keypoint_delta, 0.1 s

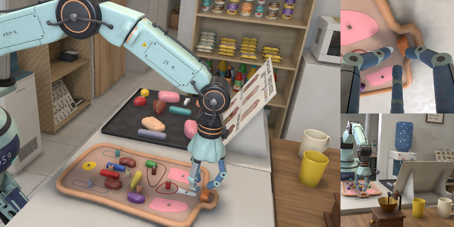R 126 525 691, 0 100 0, 38 0 -92, 28, tips 0 -21 146, 19 12 146, -20 11 146. Base. Camera 582, 4 43 90, 100 -8 0

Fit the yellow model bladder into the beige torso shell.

R463463509498499504501500496t500498500i500500500m500500500 B500500500
